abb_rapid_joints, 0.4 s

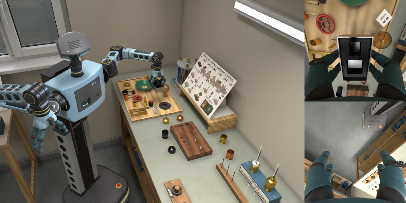R joints 36 135 -9 115 -42 102 102, 269 -388 425, 0 0 -100, 0 100 0, 112, tips 19 -66 131, 19 66 131, -19 66 131, -19 -66 131. L joints 100 125 -98 117 -95 93 48, 236 548 158, -1 1 -100, 56 83 0, 57, tips 19 36 131, 19 -37 131, -19 -37 131, -19 36 131. Torso joints 763. Base. Camera 1021 -824 1175, -41 69 -59, 86 52 0
T_ROB_R: MoveAbsJ [36.4,135.1,-8.8,115.5,-41.8,101.9,102.2], vmax, fine, tool0;
T_ROB_R: g_MoveTo 111.7;
T_ROB_R: Set_thumb [18.6,-65.8,131.2];
T_ROB_R: Set_index [18.6,65.7,131.2];
T_ROB_R: Set_middle [-18.6,65.7,131.2];
T_ROB_R: Set_ring [-18.6,-65.7,131.2];
T_ROB_L: MoveAbsJ [100.1,124.6,-97.8,116.6,-95.3,93.2,48.1], vmax, fine, tool0;
T_ROB_L: g_MoveTo 57.3;
T_ROB_L: Set_thumb [18.6,36.2,130.7];
T_ROB_L: Set_index [18.6,-37.3,131.0];
T_ROB_L: Set_middle [-18.6,-37.3,131.1];
T_ROB_L: Set_ring [-18.6,36.3,130.9];
Set_torso [763.5];
Set_base [0.0,0.0,0.0];

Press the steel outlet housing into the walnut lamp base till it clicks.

T_ROB_R: MoveAbsJ [36.5,135.0,-9.0,115.6,-41.9,101.8,102.2], vmax, fine, tool0;
T_ROB_L: MoveAbsJ [99.8,101.0,-103.9,113.1,-93.4,86.9,33.7], vmax, fine, tool0;
T_ROB_L: g_MoveTo 42.4;
T_ROB_L: Set_thumb [18.6,12.2,124.7];
T_ROB_L: Set_index [18.6,1.7,118.0];
T_ROB_L: Set_middle [-18.6,1.7,118.1];
T_ROB_L: Set_ring [-18.6,-1.6,117.9];
Set_torso [764.6];
Set_base [-0.1,0.2,0.0];
